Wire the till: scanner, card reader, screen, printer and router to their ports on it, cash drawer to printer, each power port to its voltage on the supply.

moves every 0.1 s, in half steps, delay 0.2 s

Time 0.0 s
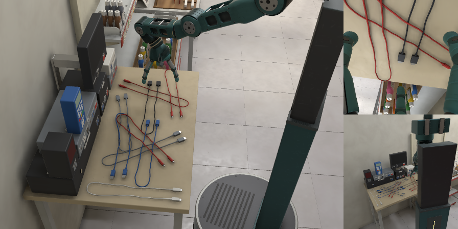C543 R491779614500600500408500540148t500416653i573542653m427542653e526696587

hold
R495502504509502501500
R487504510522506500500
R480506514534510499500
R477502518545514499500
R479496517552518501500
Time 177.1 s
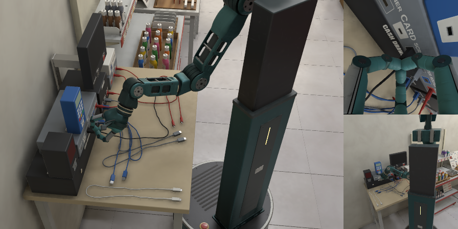C543 R432774518426567509474460588000t500495638i507504636m490506637e527740560

Rt500497496i500500497m504498495
Rt500488499i508504500m496503499
Rt500487500i509505502m494504500
Rt500489501m492504502
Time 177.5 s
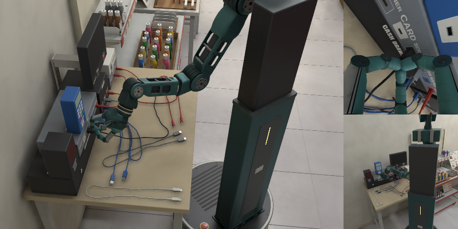C543 R432774518426567509474460588002t500492636i507504634m490506636e527740560

Rt500496500m496502501
R503500501t500500499
Rt500501500
Rt500501500m501500500
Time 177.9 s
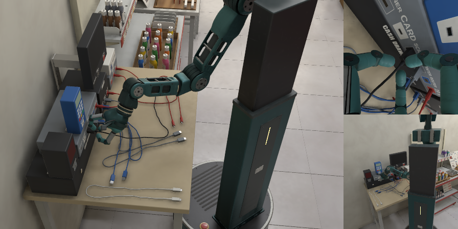C543 R432774518426567509474460588021t500480636i515509637m483510637e527740560

R502500499
R504500499
R506498500
R508494499
R511488500
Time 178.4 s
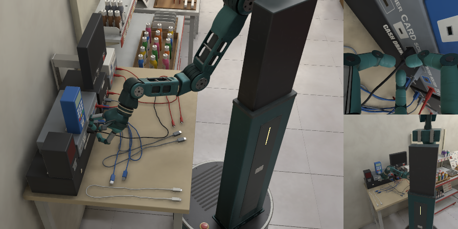C543 R433774518426567509474460588020t500481636i516509637m484509636e527741560

R519476499
R528468500t500502500i499499500m501499500
R533466513496506500500t500503499i496498498m504498498
R536470531490514497500t500501500i499499500m501499500
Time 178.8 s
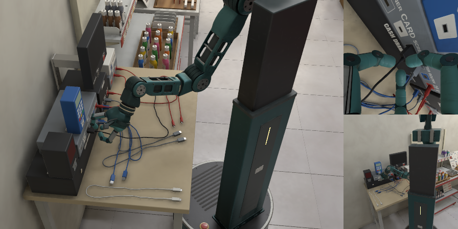C543 R435772518426567509474460588020t500481636i516509637m484509636e529741560

R539482555486524497500
R540494572483530494500
R542506589482534492500
R545514601481540490500
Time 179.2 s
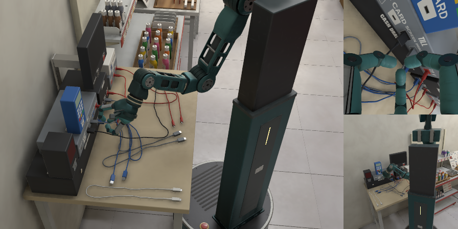C543 R443766523428568511481466592016t500483636i514508636m486508636e534745563

R546524611480546488500
R548530619481550486500
R551536626483552485500
R552540630486556486500
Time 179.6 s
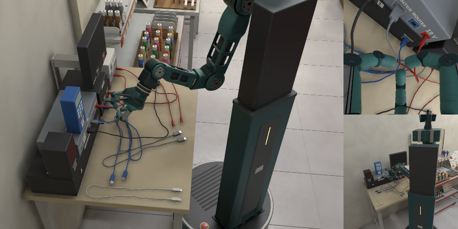C543 R453769543437575520506480598016t500483636i514508637m486508636e545749572

R553542632488558486500
R554542629491560484500
R553542627494558485500
R552542624497558486500
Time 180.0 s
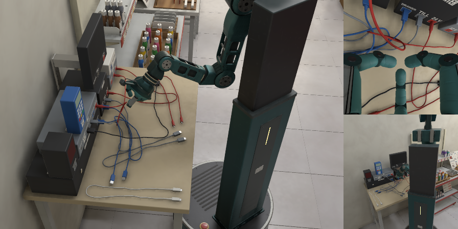C543 R464777570455584531541489590016t500483636i514508637m486508636e557751579

R551540617499554486500
R548538610501552487500
R545534596502546488500
R541530585504540488500
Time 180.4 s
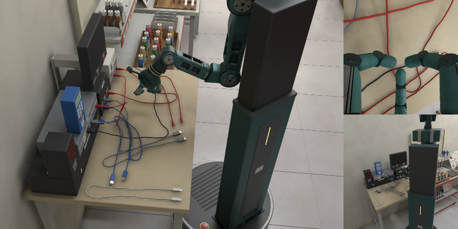C543 R476785596479589541573486567016t500483636i514508637m486508636e564752581

R532522569504530490500
R523516551503522492500
R514508529502514495500
hold
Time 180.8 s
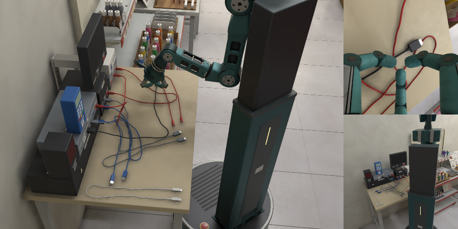C543 R485792613499589545587479544016t500483636i514508637m486508636e564752581

hold
R499500498
R499502503500502500500
R499516513500512500500
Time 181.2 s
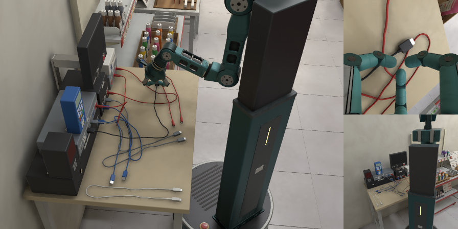C543 R487793617504589545590477538016t500483636i514508637m486508636e563752581

R497532525500522500500
R494542524501528502500
R496540517501526502500
R499536507500518500500
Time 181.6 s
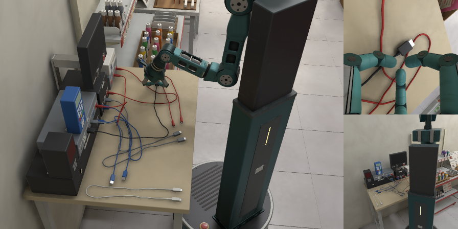C543 R487796620507589545592477531016t500483636i514508637m486508636e562752581

R501530502
R499524498
R502520499
Rt500503501i496498500m504498500
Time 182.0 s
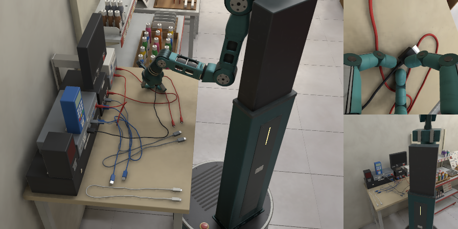C543 R487803622513589544596477518016t500484636i514508636m486508636e559752582

Rm503498501
R504520499t500504501m503498501
Rt500504501i496498501m504498501
Rt500504501
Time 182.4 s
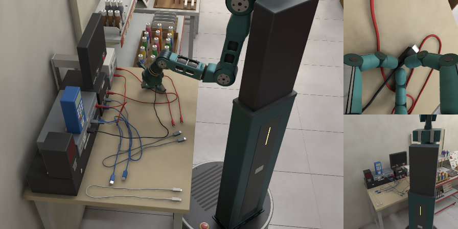C543 R486803622512589544596478518012t500486636i514508636m488507636e559752582

Rt500504500m504498500
Rt500505500m500500499
Rt500505500
Rt500505500
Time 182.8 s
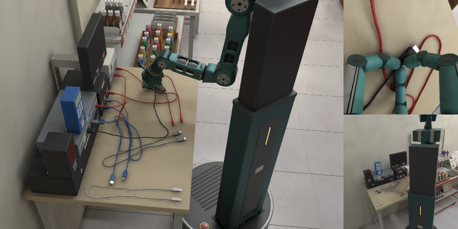C543 R486803622512589544596478518008t500490637i514508636m490506637e559752582

Rt500501499i499500500
Rt500504497i495497498m506497497
Rt500505496i494497497m506496496
R506518500t500504497i495497498m505497497
R506516500t500505497m506497497
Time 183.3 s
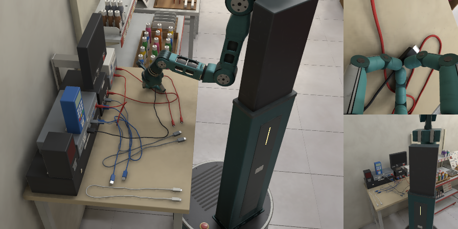C543 R486804622512589544596478518006t500493637i513507635m489506636e559752582

R506514500t500505496i497498499m506496496
R504512500i497498499m507496496
R504508500
R506504500t500506495i497498498m508495495
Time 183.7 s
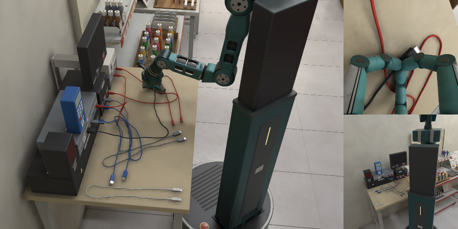C543 R486804622513589543596478518003t500493637i509505633m489506635e559752582

R506496500
R506486500t500508495i495497497m509495494
R504474499t500508494m510494493
R500466500t500509494i494497496m511494492
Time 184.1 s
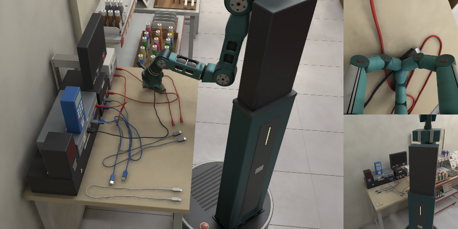C543 R487803622513589543596477518002t500493636i508505633m490506636e559752582

R498470501t500510493i493496495m512493491
hold
hold
Rt500511492i492495494m513492490
